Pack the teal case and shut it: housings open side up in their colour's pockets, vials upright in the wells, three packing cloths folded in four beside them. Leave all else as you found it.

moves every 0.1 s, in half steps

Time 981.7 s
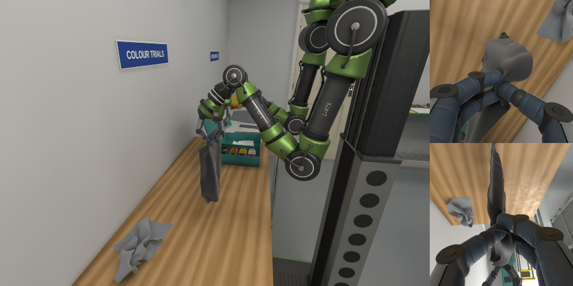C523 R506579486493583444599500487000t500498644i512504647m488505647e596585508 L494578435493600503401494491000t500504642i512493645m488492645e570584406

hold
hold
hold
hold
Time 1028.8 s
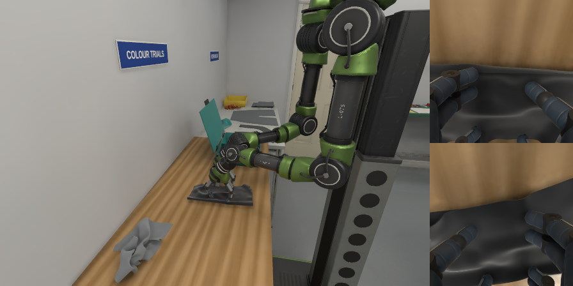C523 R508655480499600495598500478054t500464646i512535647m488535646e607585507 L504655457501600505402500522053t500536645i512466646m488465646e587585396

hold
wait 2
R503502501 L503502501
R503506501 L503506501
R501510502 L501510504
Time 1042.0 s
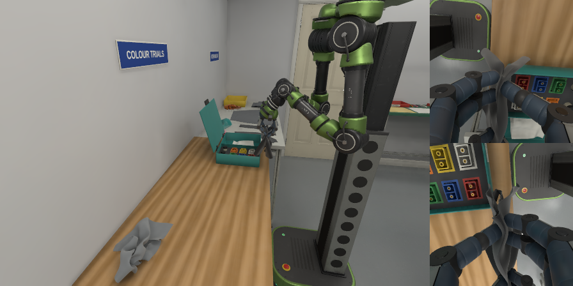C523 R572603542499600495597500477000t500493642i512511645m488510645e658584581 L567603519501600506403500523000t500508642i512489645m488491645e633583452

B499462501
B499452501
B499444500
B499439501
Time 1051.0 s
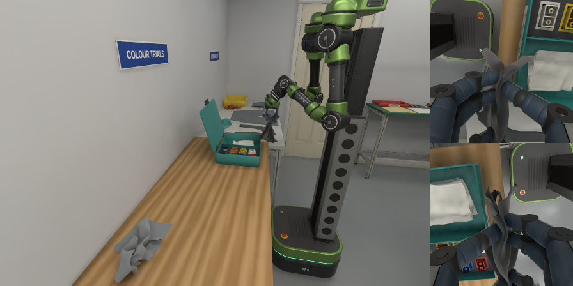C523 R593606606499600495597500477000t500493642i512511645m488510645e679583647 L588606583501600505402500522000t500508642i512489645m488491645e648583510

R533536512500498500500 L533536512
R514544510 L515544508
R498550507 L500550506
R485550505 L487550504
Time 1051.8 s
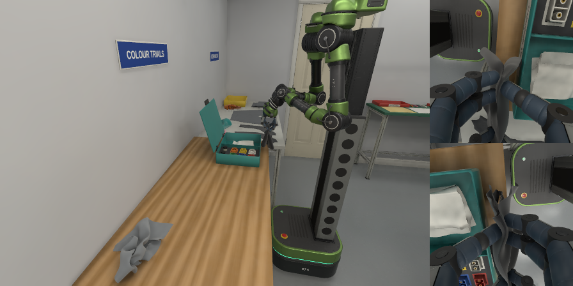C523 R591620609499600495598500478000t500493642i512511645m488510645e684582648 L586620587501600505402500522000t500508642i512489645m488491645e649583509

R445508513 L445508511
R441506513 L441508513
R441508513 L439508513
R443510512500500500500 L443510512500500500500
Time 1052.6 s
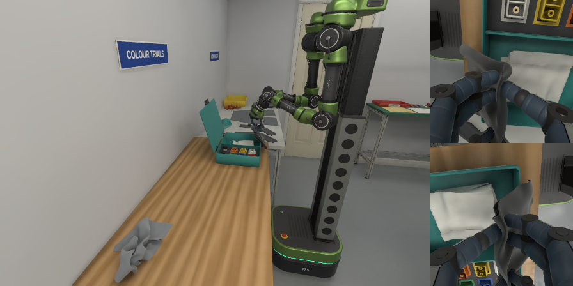C523 R571625614501600494598498478000t500493642i512511645m488510645e670585639 L566625591503600505403502522000t500508642i512489645m488491645e642585523

R451524511499500496500 L453524511499500496500
R453526511501500496500 L451526511
R453526511501500496500 L453528511499500496500
R455528510499500496500 L454528508
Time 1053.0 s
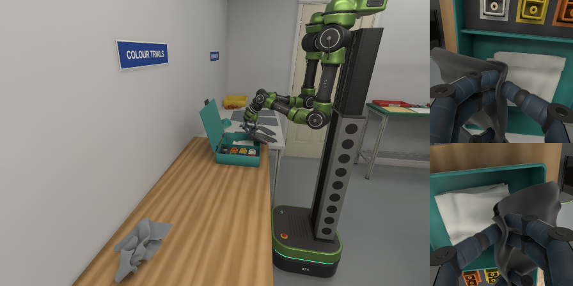C523 R563629616504600494597495478000t500493642i512511645m488510645e662585636 L558629593506600504403505522000t500508642i512489645m488491645e636585529

R455528510499500496500 L454528508499500496500
R455528510498500494500 L454528508500500494500
R455528510 L455528510500500494500
R455530510498500494500 L455530510498500494500
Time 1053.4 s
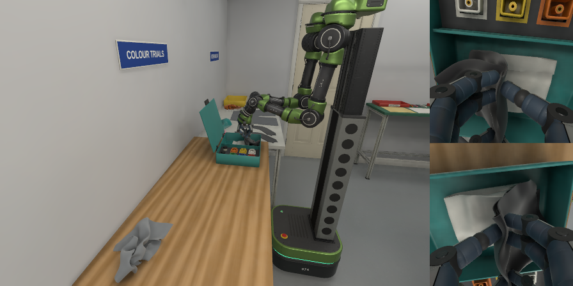C523 R556634617507600493597492478000t500493642i512511645m488510645e654585634 L551634594509600503403508522000t500508642i512489645m488491645e630585534

R457532510498500494500 L455530510498500494500
R457532510498500494500 L457532510498500494500
R459534509500500494500 L459534509500500494500
R459534509498500494500 L461534508498500494500
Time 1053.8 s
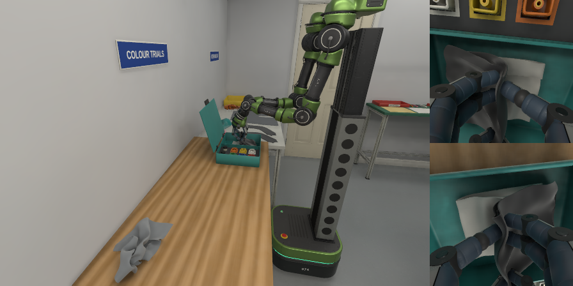C523 R547640619511599492597487479000t500493642i512511645m488510645e645584633 L542640596514599502403513522000t500507642i512489645m488491645e622584539

R461536508498502494500 L461536508498500494500
R461536508499500496500 L461536508
R463536508501500496500 L463536508501498496500
R469532508499500496500 L468532506501500496500
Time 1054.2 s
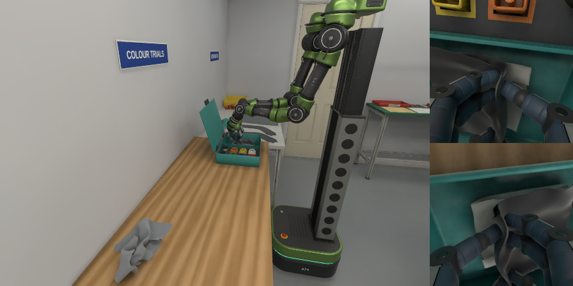C523 R540647621515599492596484479000t500493642i512511645m488510645e636582633 L535647598517599502404516522000t500507642i512489645m488491645e615581544

R477524505 L477524505
R486514502 L488514502
R496504499500500500500
hold
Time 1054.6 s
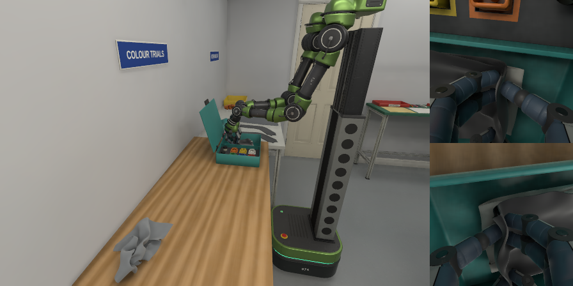C523 R538650621516598491596483478000t500493642i512511645m488510645e632581632 L533650598518598502404517522000t500507642i512489645m488491645e611580546

L502498499
hold
hold
hold
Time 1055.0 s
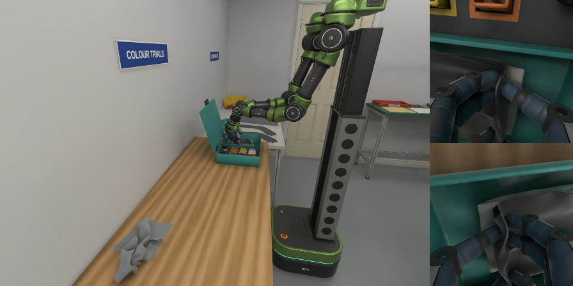C523 R538650621516598491596483478000t500493642i512511645m488510645e632581632 L533650598518598502404517522000t500507642i512489645m488491645e611580546

hold
L500498500
hold
hold
L502500499
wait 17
Lm500512495
Rt500507497i500493497m500494498 Lt500494497i500507497m500506497
Rt500496501i500501500m500502500 Lt500504501i500499500m500498500
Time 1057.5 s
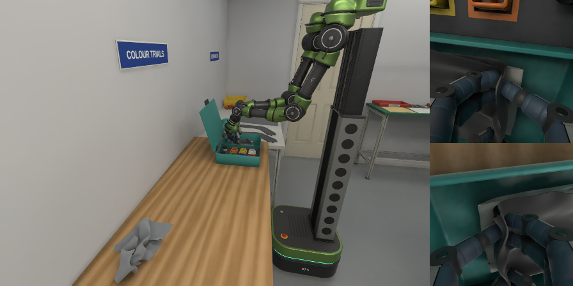C523 R538650621516598491596483478001t500493642i512512645m488510645e632581632 L533650599518598502404517522001t500508642i512489645m488491645e611580546

Rt500489503i500506501m500507502 Lt500510504i500494502m500492502
Rt500488504i500506502m500508502 Lt500512504i500492502m500491502
Rt500490503 Lm500493502
Rt500496501 Lt500504501i500497501
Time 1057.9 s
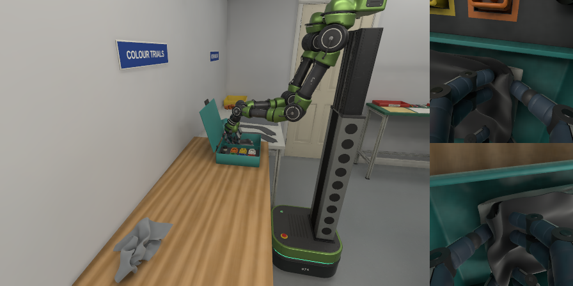C523 R538650621516598491596483478019t500481646i512517647m488517647e632581632 L533650599518598502404517522019t500519646i512483647m488483647e611580546

Ri500501500m500501500 Li500499500
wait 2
R500498500501500504500 L500496500499500504500
R498496501502500508500 L498496501501500508500
R492496502505500515500 L492494502502500514500
R488494502504500520500 L488494502504500518500
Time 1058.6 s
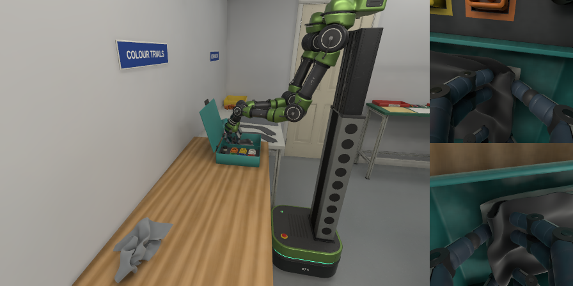C523 R537649621512599492597486478019t500481646i512518647m488517647e633581632 L532649599514599502403513522020t500519646i512482647m488482647e612580545

R484494503505500522500 L484494503505500522500
R484492503505500522500 L484494503505500522500
R487480504503500516500 L489482504505500515500
R494466502 L494466502
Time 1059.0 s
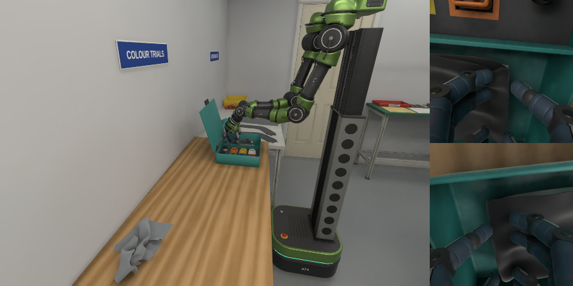C523 R534648622500600495598499478019t500481646i512518647m488517647e636582633 L529648599502600505403501522020t500519646i512482647m488482647e615581544

R498448501 L500448500
R502436499 L502436499
R504434499 L504434499
R508440498 L508438498
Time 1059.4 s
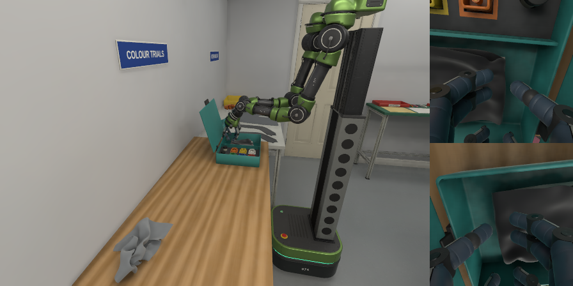C523 R534638622499600495598500478019t500481646i512518647m488517647e637582633 L528639599501600505403500522020t500519646i512482647m488482647e616582543

R514446498 L514446498
R522450495 L522450495
R532452494 L530452495
R539454492 L537454492
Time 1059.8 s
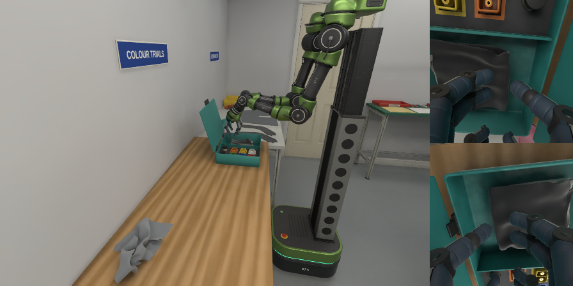C523 R536630622499600495598500478019t500481646i512518647m488517647e640583633 L531630599501600505403500522020t500519646i512482647m488482647e618582542

R547456489 L545456490
R551458488 L553458487
R558462486 L558462486
R561464487 L563464486
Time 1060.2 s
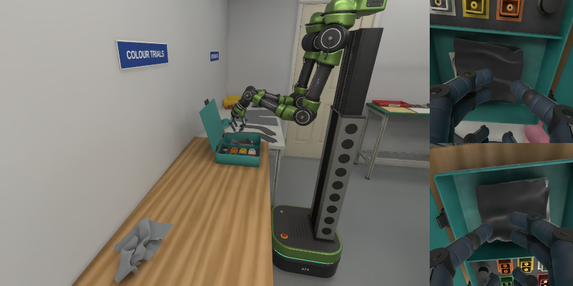C523 R545622620498600495598500478019t500481646i512518647m488517647e646584633 L539623597501600505403500522020t500519646i512482647m488482647e623584538

R557472488 L557470488
R545478490 L547478489
R527488493 L527488493
R514494498
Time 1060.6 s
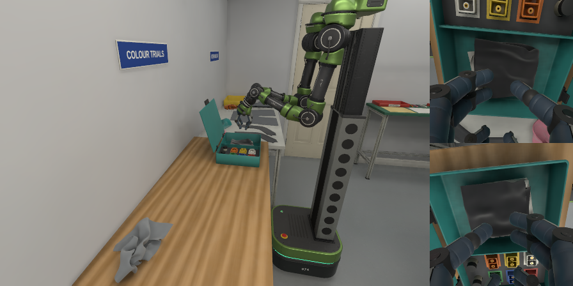C523 R552619618498600495598500478019t500481646i512518647m488517647e652585634 L547619595501600505403500522020t500519646i512482647m488482647e629585535

hold
hold
L502498499
B500506500
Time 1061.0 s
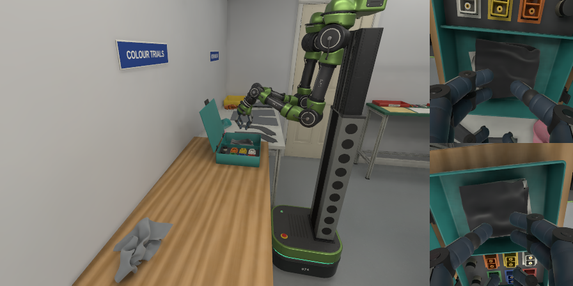C523 R553618618499600495598500478019t500481646i512518647m488517647e653585634 L548618595502600505403500522020t500519646i512482647m488482647e629585535

B500517500
B501530500
B501540500
B501550500
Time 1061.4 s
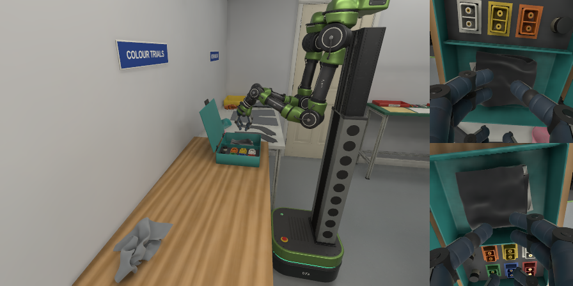C523 R551618609499600494598500478019t500481646i512518647m488517647e650585624 L546618586501600505403500522020t500519646i512482647m488482647e626585524

B501557500
B501562500
B501564500
B501563500
